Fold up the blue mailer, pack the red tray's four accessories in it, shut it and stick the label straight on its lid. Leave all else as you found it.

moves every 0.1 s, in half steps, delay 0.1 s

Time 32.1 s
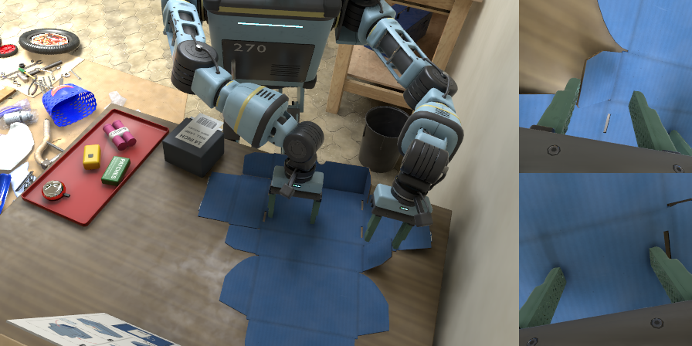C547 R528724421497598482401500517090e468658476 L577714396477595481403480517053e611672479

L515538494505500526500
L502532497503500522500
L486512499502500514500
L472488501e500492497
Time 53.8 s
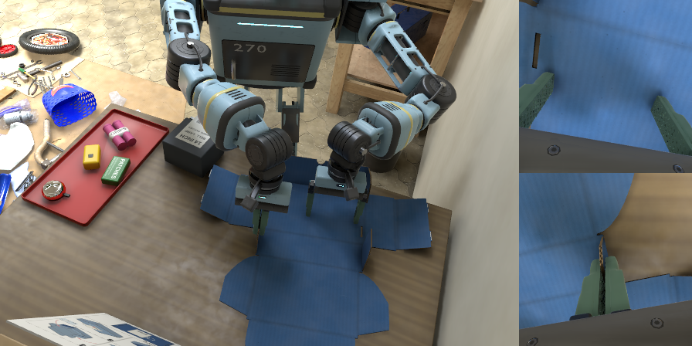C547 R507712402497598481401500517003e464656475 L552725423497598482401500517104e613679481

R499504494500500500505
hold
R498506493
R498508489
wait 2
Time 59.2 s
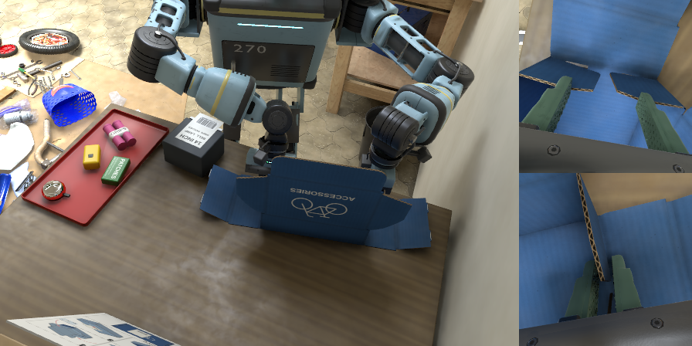C547 R512720428492589454401500517016e446649475 L572708424499600499483499401069e620666483

R501502498
hold
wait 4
R502500501
R502498501
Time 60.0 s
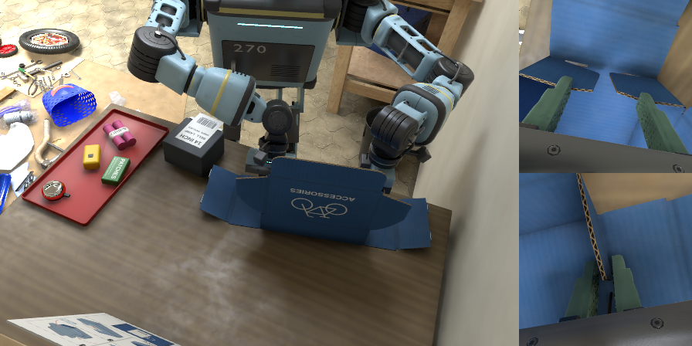C547 R512720428492589455402500517016e446649475 L572708424499600499483499401069e620666483

hold
hold
R501498498
R502478501
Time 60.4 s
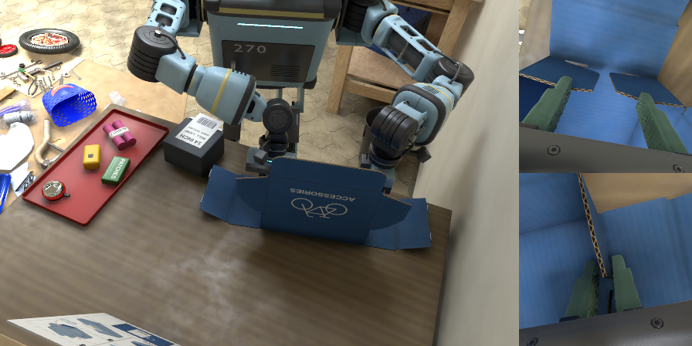C547 R512720428492589455402500517016e446649475 L572708424499600499483499401069e620666483

R502454504
R502430507
R496418509504500498496
R466432515511498488500
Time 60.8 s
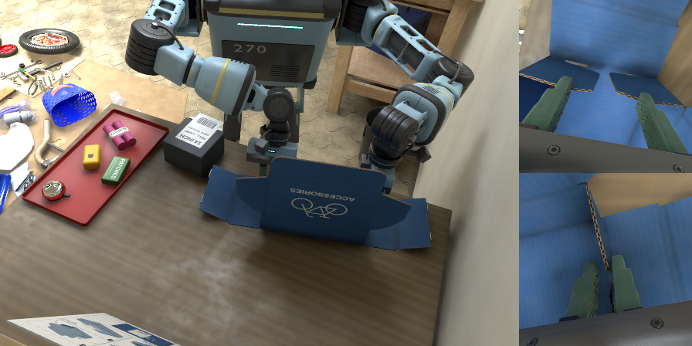C547 R512705430493589456401501517016e443641476 L572708424499600499483499401069e620666483

R435458519521496479493
R416480521529494472500e374506530
R410492522531494469500 L502524501
R409500521531494469500 L502526501
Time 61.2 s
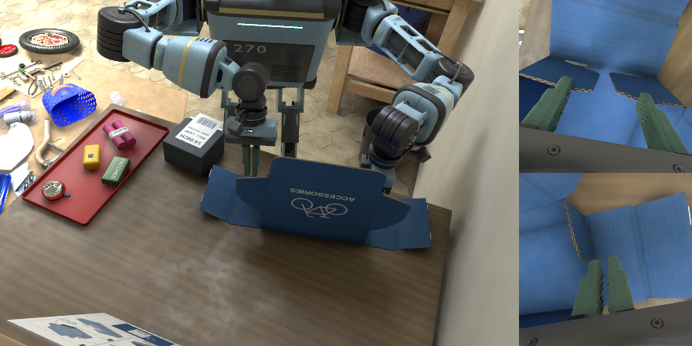C547 R495699435513595473403518515008e418642482 L571708424499600499483499401069e620666483

R409508521531494469493
R415526519527496475500 L503528502
R426548514518496483500
R446568509512498491500
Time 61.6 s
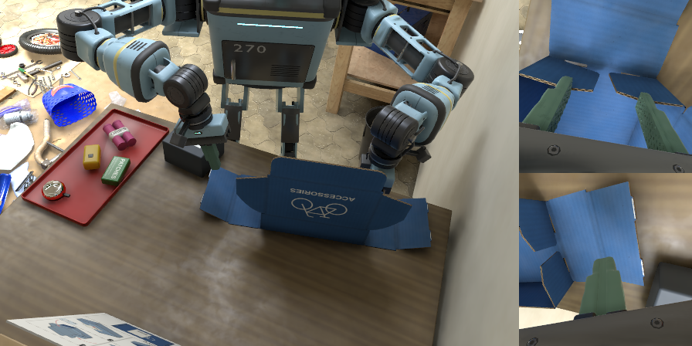C547 R476704440532594492407533516000e398652493 L571708424499600499483499401068e620666483

R462580504e475534519
R482576501e488526509
R498566499e501524498
R508554496
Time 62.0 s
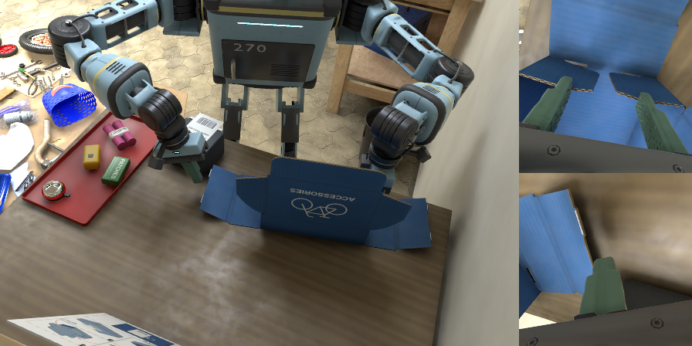C547 R471720441533594494407534516000e396659495 L571708424499600499483499401068e620666483

R509536494
R507520498500500500500
R502508497
hold
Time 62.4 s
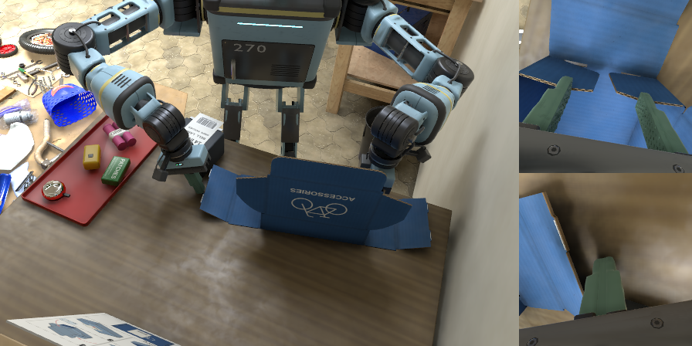C547 R472724441534594494407534516000e396661494 L571708424499600499483499401068e620666483

hold
R514506495 L503528502503500500494
R525504494
R528492493
R522478494
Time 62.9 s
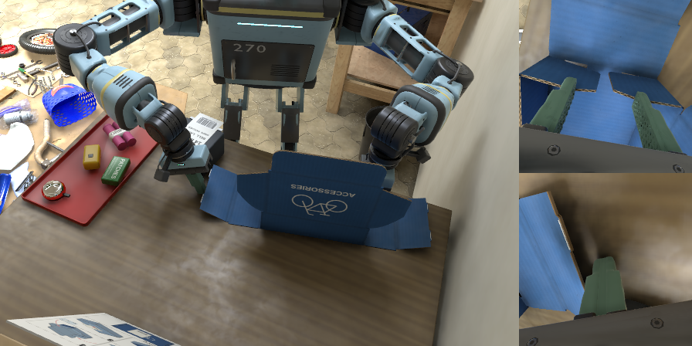C547 R475724440533594494407534516000e399661492 L571708424499600499483499401061e620667483

R518462493
R522454494500500500512 L503522502
R528450493500500503500
R529448492500500507527
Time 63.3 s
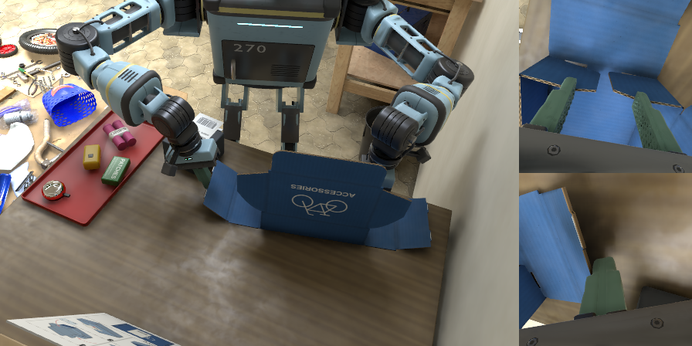C547 R479715439533594494407534516010e402657490 L571708424499600499483499401061e620667483

R533450490495502514500e541454476
R540454488490504520516
R538462486489504522500
R532472487491504518513
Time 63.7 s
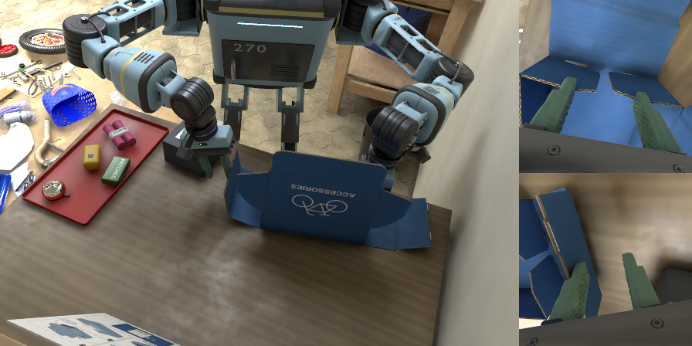C547 R487704438522597489404523516042e411647485 L571708424499600499483499401061e620666483

R532474487491504516500
R535476487489502517512
R548476484486502522500
R561480479479502524500
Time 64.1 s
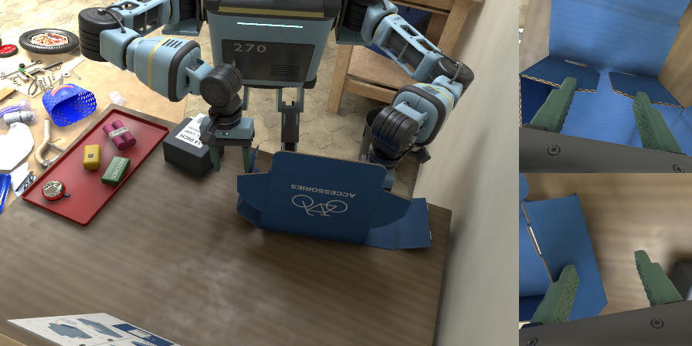C547 R494698436508598481402511517066e424640481 L571708424499600499484499401061e620666483

R570488478476502522500
R570498481475502516500
R561516483476500509500
R548534484476500505500
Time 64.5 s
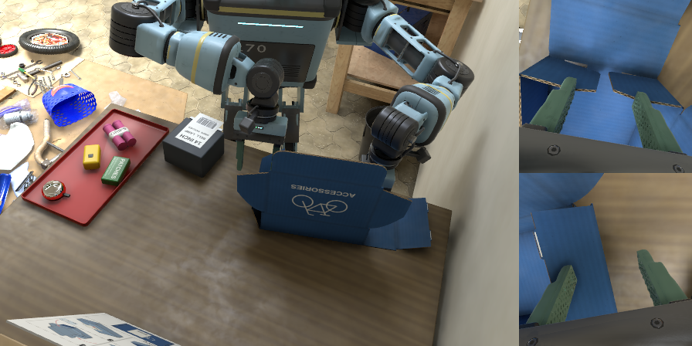C547 R509696432494593464402500517066e442637478 L571708424499600499484499401061e620666483

R532546487480500503500
R520552490486500502500e526514495
R508554493492500501500
R501552496496500502493
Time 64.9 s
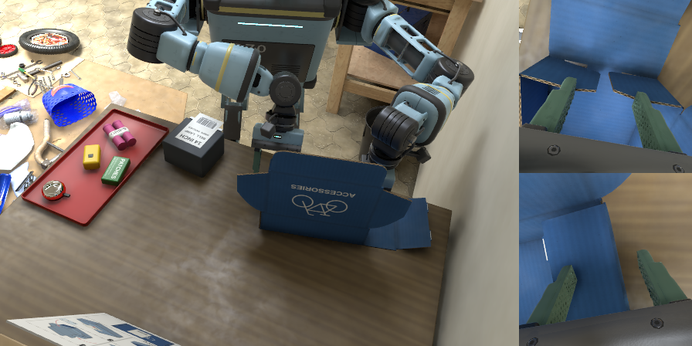C547 R515707430491587451402500518066e448640476 L571708424499600499484499401061e620667483

R497550498
R493548500500500500483
R491542498
R491534498502500501486
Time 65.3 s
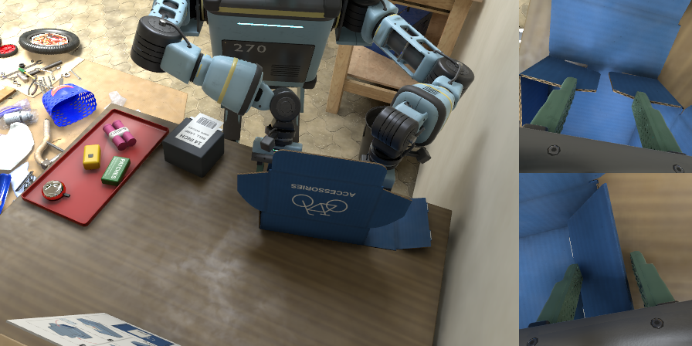C547 R514716429491586450402500518042e448645475 L571708424498600499484499401060e620667483

R497522500
R497516500502500501482
R493508500502500504500
R490504500502500507500
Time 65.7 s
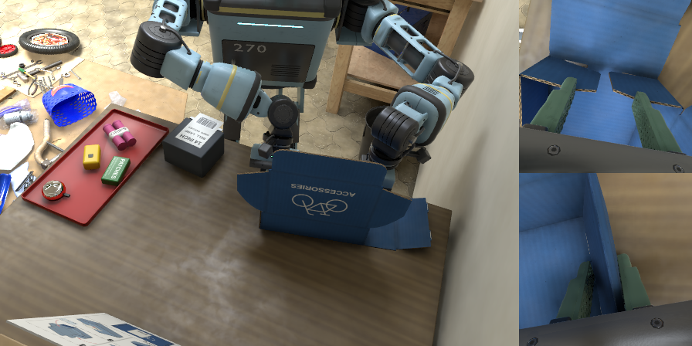C547 R513719430491586450401500517019e448647475 L571708424499600499483499401060e620667483

R493502500502500507491
R494502498501500506491
R497502498502502504493
R497502498502502504493
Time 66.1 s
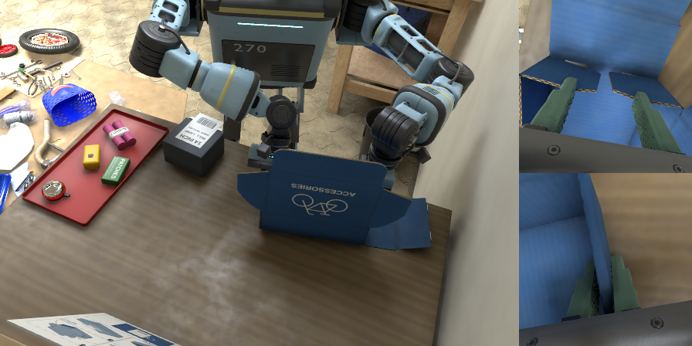C547 R512719430490587451401498517012e447646475 L571708424499600499483499401060e620667483

R498502499501502506494
R500502497501502506495
R500502497499502504495
R500502497499502504495
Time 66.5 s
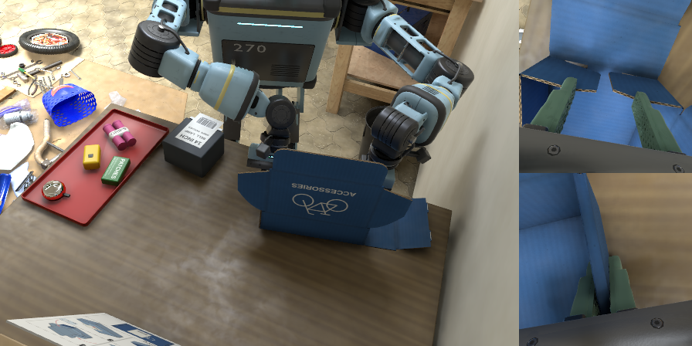C547 R512719430490587451401498517009e447646475 L572708424499600499483499401060e620667483

hold
hold
R502504497499502504507 L502522501501502498496
R502508497 L502520501
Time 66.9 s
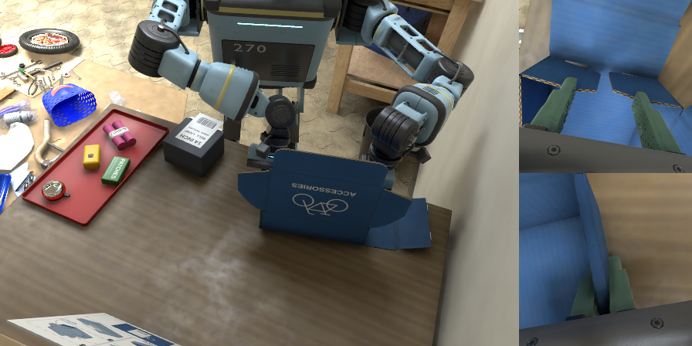C547 R512719430490587451401498517009e447646475 L572708424499600499483499401060e620667483

R501516498
R501524498500500503507
R501530498 L502520501503500500507
R501532498502502504500
